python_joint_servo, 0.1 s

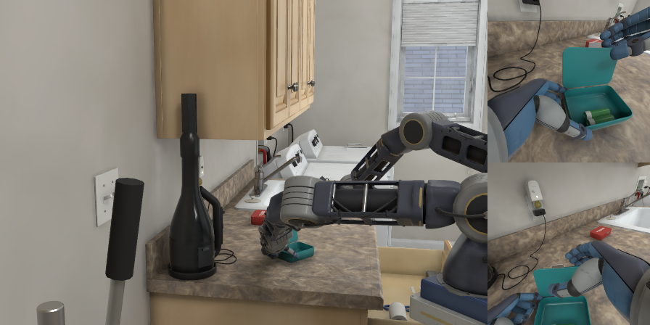R joints -4 68 -2 68 -62 -31 112, 944 21 327, 21 79 -57, 97 -26 0, 56, tips 13 5 104, 18 73 105, 3 74 105, -10 74 102. L joints 36 91 59 69 -49 7 38, 899 76 227, 11 -78 -62, -96 -24 13, 51, tips 11 5 104, 15 -79 106, 5 -37 53, -9 -36 47. Torso joints 693. Camera -394 1073 776, 83 -54 -16, -55 -84 0
right.servo_j([-0.066, 1.184, -0.037, 1.180, -1.074, -0.537, 1.963])
right.gripper.move(0.056)
right.move_thumb(0.013, 0.005, 0.104)
right.move_index(0.018, 0.073, 0.105)
right.move_middle(0.003, 0.074, 0.105)
right.move_ring(-0.010, 0.074, 0.102)
left.servo_j([0.623, 1.593, 1.036, 1.208, -0.859, 0.122, 0.666])
left.gripper.move(0.051)
left.move_thumb(0.011, 0.005, 0.104)
left.move_index(0.015, -0.079, 0.106)
left.move_middle(0.005, -0.037, 0.053)
left.move_ring(-0.009, -0.036, 0.047)
torso.move(0.693)

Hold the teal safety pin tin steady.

right.servo_j([-0.073, 1.132, -0.043, 1.316, -0.957, -0.583, 1.831])
left.servo_j([0.628, 1.603, 1.042, 1.207, -0.866, 0.119, 0.653])
left.gripper.move(0.036)
left.move_thumb(0.009, -0.033, 0.104)
left.move_index(0.016, -0.048, 0.105)
left.move_middle(0.005, -0.038, 0.053)
